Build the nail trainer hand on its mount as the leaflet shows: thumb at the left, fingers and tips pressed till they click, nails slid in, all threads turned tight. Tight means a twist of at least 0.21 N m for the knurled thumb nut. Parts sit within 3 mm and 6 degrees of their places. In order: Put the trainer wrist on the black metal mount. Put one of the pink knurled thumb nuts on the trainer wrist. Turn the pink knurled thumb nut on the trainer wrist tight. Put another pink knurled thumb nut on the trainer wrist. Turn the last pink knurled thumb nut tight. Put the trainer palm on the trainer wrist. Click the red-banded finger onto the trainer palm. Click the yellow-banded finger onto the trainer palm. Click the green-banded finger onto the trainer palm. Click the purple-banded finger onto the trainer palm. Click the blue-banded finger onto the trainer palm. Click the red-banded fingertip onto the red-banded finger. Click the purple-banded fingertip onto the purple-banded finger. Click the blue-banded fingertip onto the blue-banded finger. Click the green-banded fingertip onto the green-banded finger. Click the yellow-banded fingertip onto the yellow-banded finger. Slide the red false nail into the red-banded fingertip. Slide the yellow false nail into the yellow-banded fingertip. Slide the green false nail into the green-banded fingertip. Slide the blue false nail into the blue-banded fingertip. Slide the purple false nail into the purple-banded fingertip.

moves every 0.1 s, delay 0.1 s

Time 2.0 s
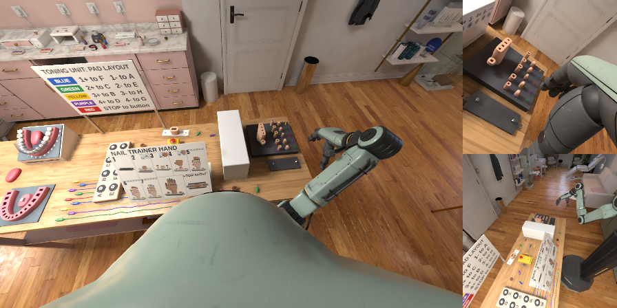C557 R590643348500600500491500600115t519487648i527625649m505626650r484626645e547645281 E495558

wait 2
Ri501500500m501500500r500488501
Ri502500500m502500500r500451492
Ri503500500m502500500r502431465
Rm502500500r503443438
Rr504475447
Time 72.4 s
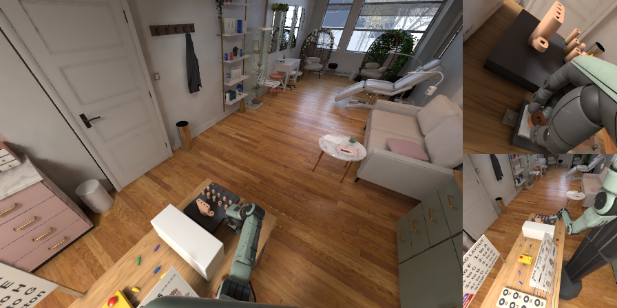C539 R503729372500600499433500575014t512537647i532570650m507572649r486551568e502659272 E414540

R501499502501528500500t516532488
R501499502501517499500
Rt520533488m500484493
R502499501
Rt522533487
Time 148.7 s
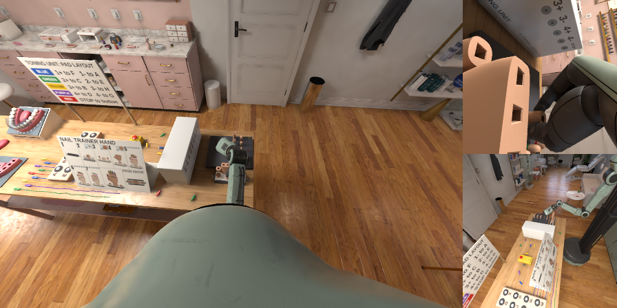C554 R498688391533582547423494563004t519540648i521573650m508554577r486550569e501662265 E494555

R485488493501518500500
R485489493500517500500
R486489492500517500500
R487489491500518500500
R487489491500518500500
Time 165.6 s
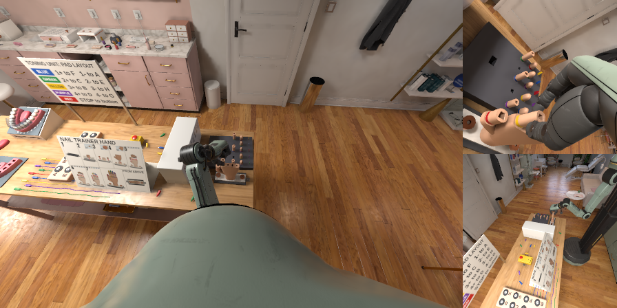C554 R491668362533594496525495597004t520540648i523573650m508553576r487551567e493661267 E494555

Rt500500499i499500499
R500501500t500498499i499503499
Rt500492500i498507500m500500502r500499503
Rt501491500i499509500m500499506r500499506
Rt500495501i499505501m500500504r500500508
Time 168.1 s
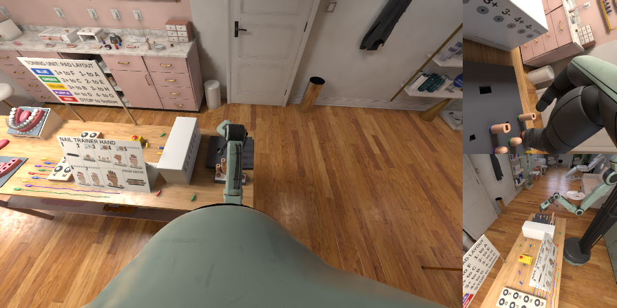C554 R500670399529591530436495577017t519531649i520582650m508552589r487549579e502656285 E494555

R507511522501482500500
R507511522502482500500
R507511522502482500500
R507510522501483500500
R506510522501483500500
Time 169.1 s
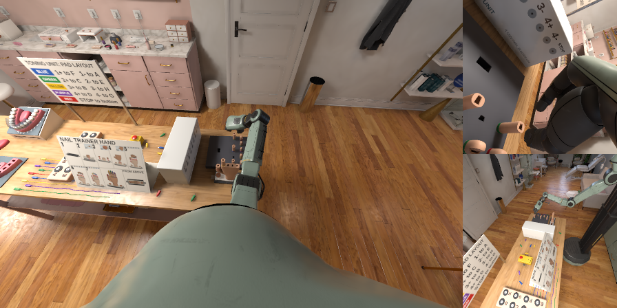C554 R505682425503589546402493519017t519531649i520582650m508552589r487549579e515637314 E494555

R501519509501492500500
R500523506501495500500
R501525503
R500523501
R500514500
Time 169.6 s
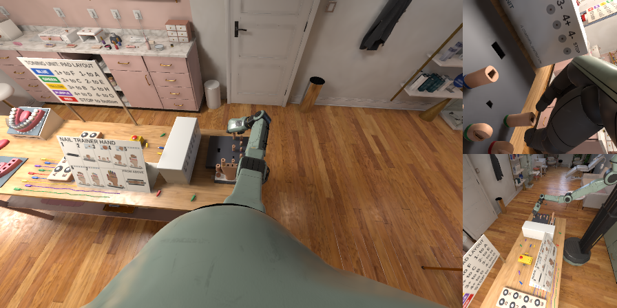C554 R506693430496588547400493505017t519531649i520582650m508552589r487549579e519626324 E494555

hold
hold
hold
hold
R499499500500499500500t500502500i500499500
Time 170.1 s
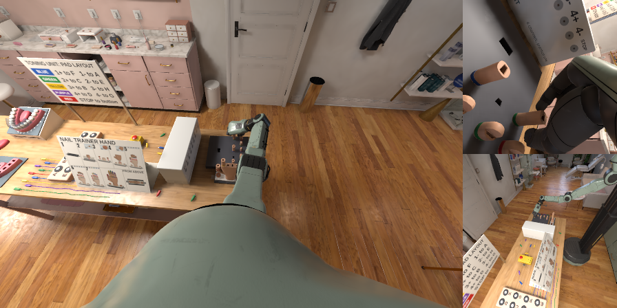C554 R506697430497588547400493506017t519531649i520582650m508552589r487549579e519624325 E494555

Rt500505500i500496500
Rt500505500
Rt500505500i500496500
Rt500504500i500495500
Rt500504500
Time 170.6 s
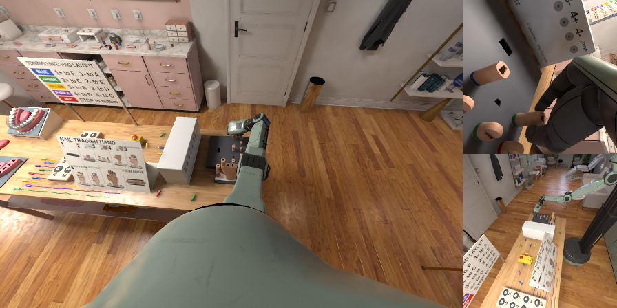C554 R506696430496588547400493505009t519537649i520577650m508552589r487549579e519624325 E494555

Rt500504500i501495500
Rt500505500i500497500
Rt501506498i501493498
Rt502519493i503481493m500500497r500500497
Rt504530487i506469486m500500496r500500496
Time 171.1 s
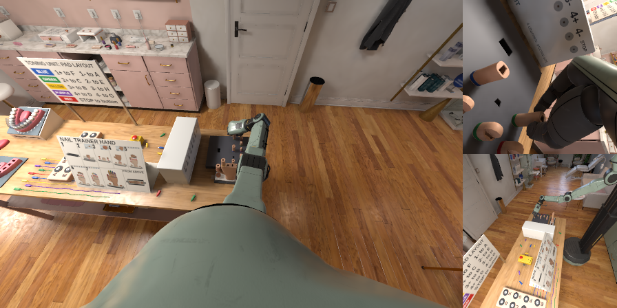C554 R506696430496588547400493505004t519540649i521573650m508552589r487549579e519624325 E494555

Rt504533485i506468485m500500496
R500497499t504533486i506468485m500500496r500500497
R500486499500501500500m500500496r500500497
R500476498500503500500m500500496r500500497
R499475494500506500500m500500496r500501497
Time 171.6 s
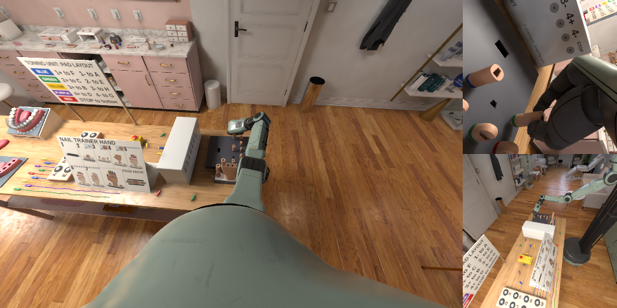C554 R506692429497588547400493506002t519542648i522572650m508552582r487549573e519626323 E494555

R497480491500509500500
R496483489500511500500t507532486i505468485m500500496r500501497
R496485487500512500500
R496486484500514500500m500501498r500501497
R496487480500516500500
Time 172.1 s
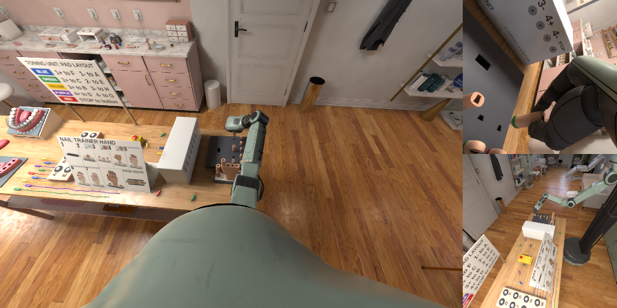C554 R505682424506588547403493525002t518542648i522572650m508553577r487550569e515639311 E494555

R495486477500517500500
R495486475500518500500
R495488474500519500500
R494490473500519500500
R495490473500518499500
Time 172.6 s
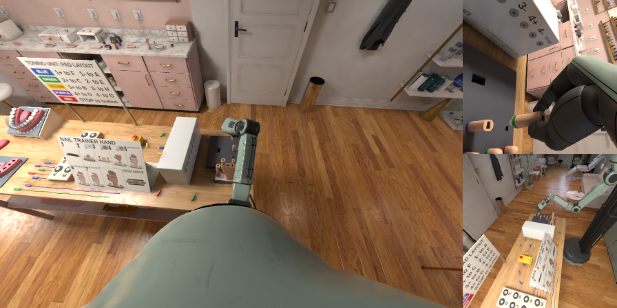C554 R503674410521588542418493556002t518542648i522572650m508553576r487551568e507652294 E494555

R496490474500518499500
R496490474500519500500t508533486m500501499r500501500
R495491473500519500500
R495491473499518499500
R495491473499518499500
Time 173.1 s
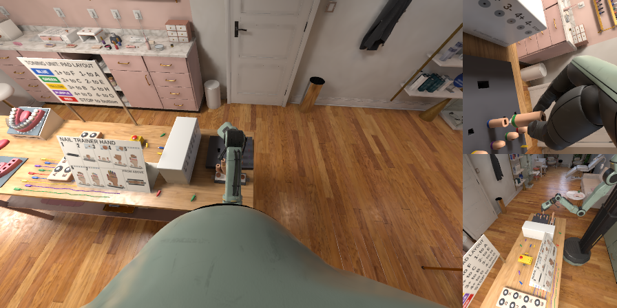C554 R501669394535588533443492582003t519541648i522572650m508554575r487551567e501658279 E494555

R496490473499519500500
R496490473499519500500
R495490474499519499500
R495490474499519499500
R495489474499519499500
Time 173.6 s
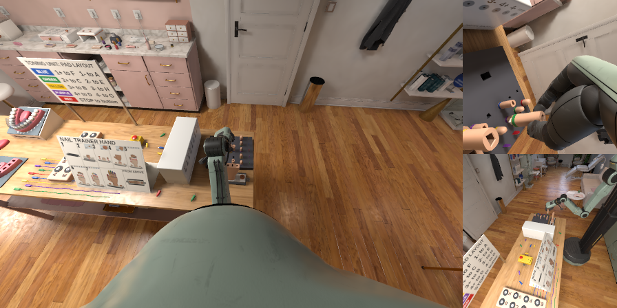C554 R499663379544588518475493597003t519541648i522572650m508554575r487552568e497661270 E494555

R495489474499518499500
R495489474499518500500
R496492476499515500500
R496497480498510499500
R497506487498505499500
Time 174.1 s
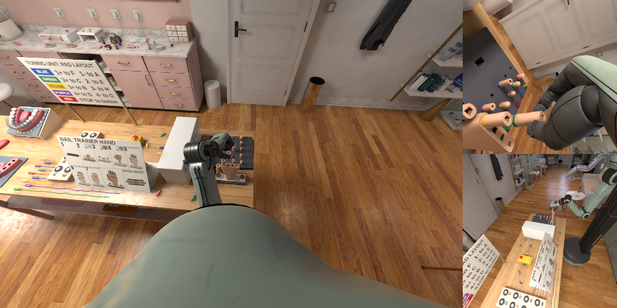C554 R497657364547588504506492599003t520541648i522572650m508554575r487552568e494661268 E494555

R498515495
R500515499
hold
hold
R499500500500501500500
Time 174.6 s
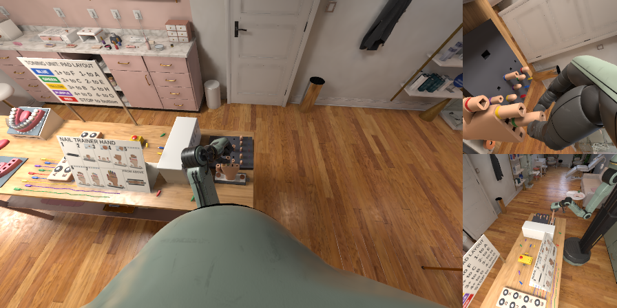C554 R496662361547588502509493599003t520541648i522572650m508554575r487552568e494662264 E494555

R499502500500504500500
R499504501501506500500
R499505501
R499506500
R500507499
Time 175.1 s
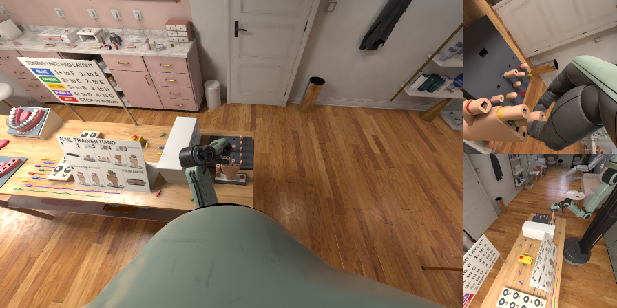C554 R496664361547588500515492599003t520541648i522572650m508554575r487552568e494661264 E494555

R500507499
hold
R500501500
hold
hold
R500505500500502500500t508533486i506468486
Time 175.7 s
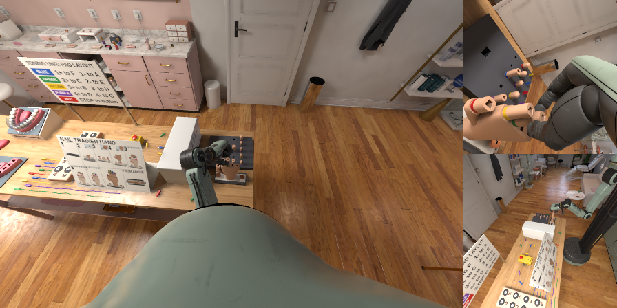C554 R496666361547588500515492599003t519541648i522572650m508554575r487552568e494662263 E494555

R500509501500504500500
R500512501499504500500
R501515500499504500500
R501514500t505532486i506468485
R501513500
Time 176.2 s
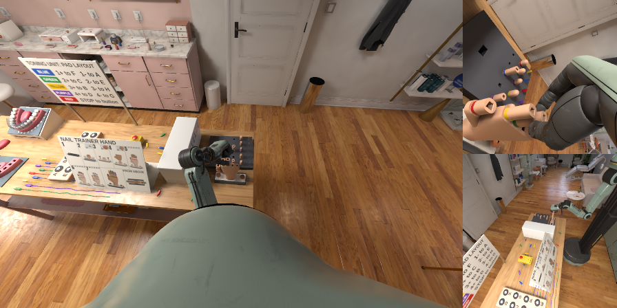C554 R496667362548588498521491597002t517542648i521572650m508554575r487552568e493662265 E494555

R501509500498498500500
R502505500498496500500
R502502500498495500500
R501500499498496500500
hold
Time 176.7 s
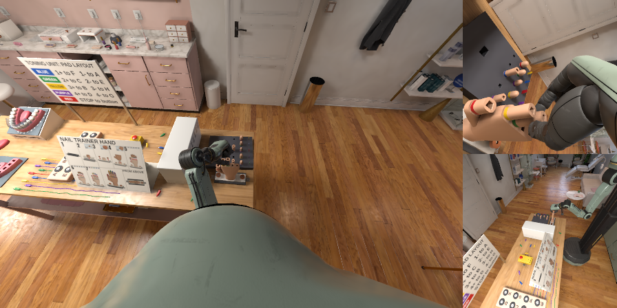C554 R496666362548588500517491598002t518542648i522573650m508554575r487552568e494662263 E494555

R500500500
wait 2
R500501500
R500502500t503525491i504475490
Rt501509498i501491498
Rt500499500i499500500
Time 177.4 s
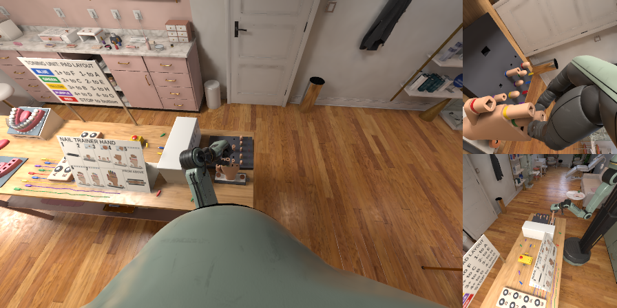C554 R496666362548588500515492598003t519542648i524573650m508554575r487552568e494662263 E494555

Ri499500500
Rt500500499i500500499
Rt500500499i500500499
Rt500498500i499503500
Rt500492500i498507500m500499504r500499503
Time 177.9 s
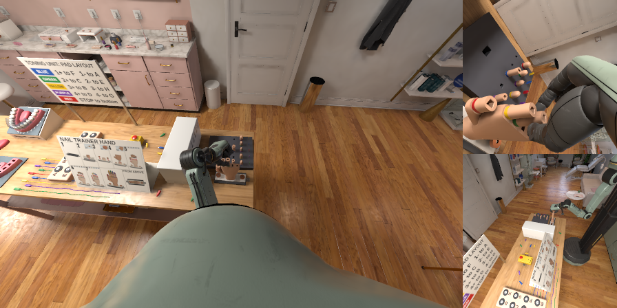C554 R496667361548588499515492599006t519539648i522575650m508554575r487552568e494662263 E494555

Rt501490501i498508500m500498508r500499506
Rt501494501i499505500m500498509r500499506
R500498500i499500500m499499508r500499507
R500488500m499500506r500499506
R501478501500499501500i500499500m500500503r500498504
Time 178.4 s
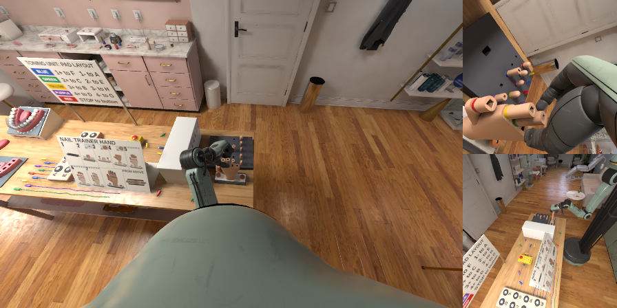C554 R496666361548588499515493599017t519530649i520582650m508552586r487550576e494662263 E494555

R505478503500495502500m500501502r500499502
R510484505500491502500
R514492508500488503500r500500501
R515499510500485504500m500500501
R513505512500483504500
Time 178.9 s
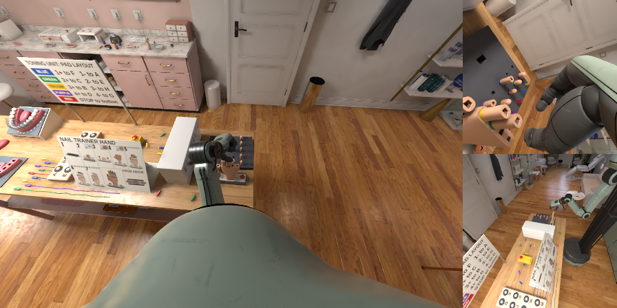C554 R501658365544590506500493600018t519531649i520582650m508552589r487548580e495661267 E494555

R510508512500483504500
R508511512499483504500
R507513512499483504500
R506514511499483504500
R504516510499483504500
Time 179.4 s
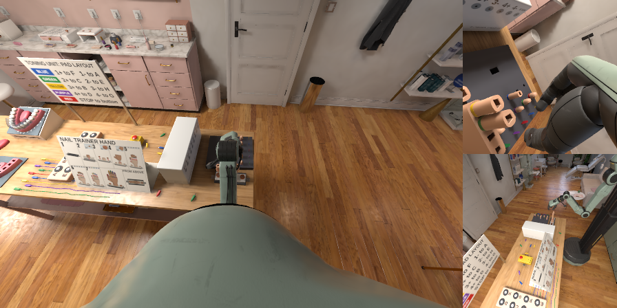C554 R505663372533593517468494594017t519531649i520582650m508552589r487548580e500661266 E494555

R503516510499483504500
R502517509498483504500
R501517509498483504500
R501518509498483504500
R501519508497484503500
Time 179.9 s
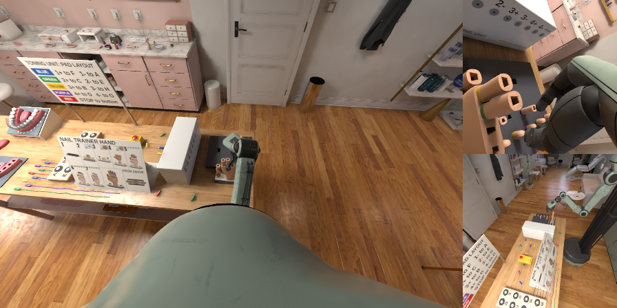C554 R505673377519595523439494579017t519531649i520582650m508552589r487548580e504661269 E494555

R500519507497484503500
R500519506497483503500
R500519506497483503500
R499520506496483503500
R499521505496484502500
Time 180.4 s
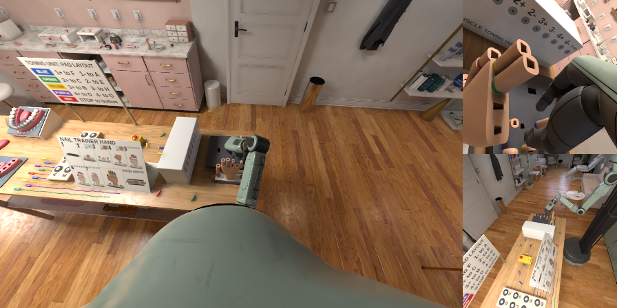C554 R505684381507598521417494556017t519531649i520582650m508552589r487548580e508658277 E494555

R499524504498488502500
R499528502498492501500
R499528500499496500500
R499525500
R500515499
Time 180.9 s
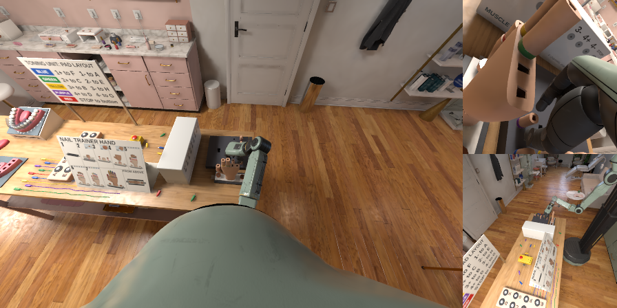C554 R504698382502598518409494541017t519531649i520582650m508552589r487548580e510656283 E494555

hold
R500500500
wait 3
R499499500t500502500i500499500
Rt500506500i500496500
hold
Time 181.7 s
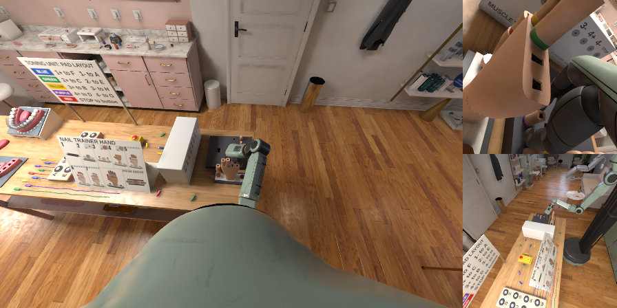C554 R504701382502598518409494541017t519531649i520582650m508552589r487548580e510656282 E494555

Rt500505500i500495500
Rt500505500i500495500
Rt500505500i501495500
Rt500505500i501495500
Rt500505500i501495500
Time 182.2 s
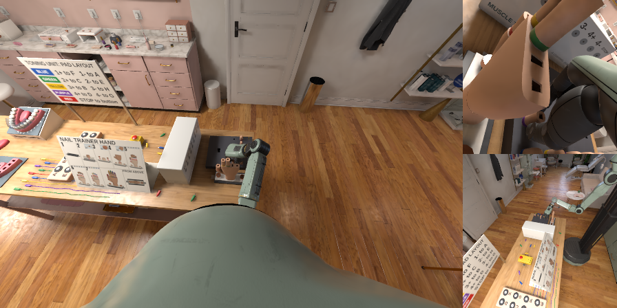C554 R504700382502598518409494541005t520540649i521575650m508552589r487548580e510657282 E494555

Rt501507498i501493498m500500499r500500499
Rt502519493i503481493m500500497r500500497
Rt503531486i505470486m500500496r500500496
Rt504533485i506468485m500500496r500500496
R500498500t504533485i505467484m500500496r500500497
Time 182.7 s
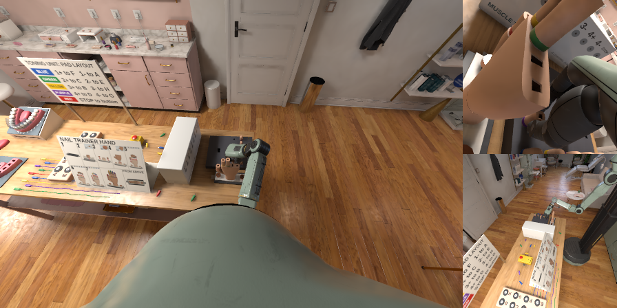C554 R504700382502598518409494541000t520543648i522572650m508552587r487548577e510656282 E494555

R501489500m500500496r500500497
R502479500501501500500t504527489i505473489m500500496r500500497
R505477499500506500500t503519493i503480493m500500496r500501497
R507480498500511500500t502515495i502485495m500500496r500501497
R508483498500515500500t502518494i503481493m500500497r500501497
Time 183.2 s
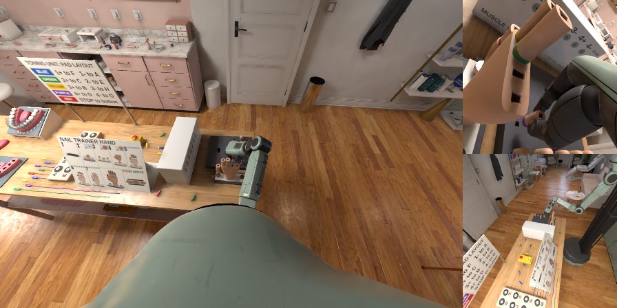C554 R505693382503598518411494545000t520543648i521572650m508553580r487549572e510657282 E494555

R508484498500517500500t502522492i504477491m500501497r500501497
R507484497500518500500t503526490i505474489
R507484496500518500500t503529488i505472488r500502498
R506485495500517500500t504532486i505469485
R505485495500517499500t505533485i503467484
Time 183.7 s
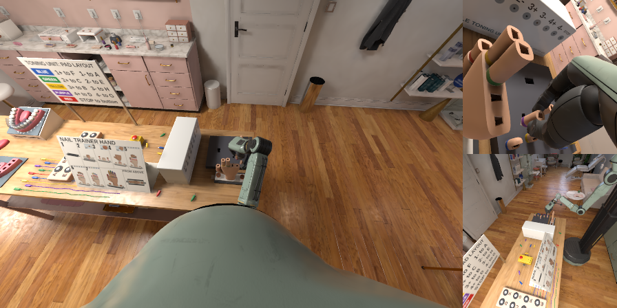C554 R510684381508598517430494571001t520543648i525572650m508554576r487551568e508659276 E494555

R504485494500518499500
R504485493500518500500
R503485492500517500500
R501485492500517500500
R501485492500518500500
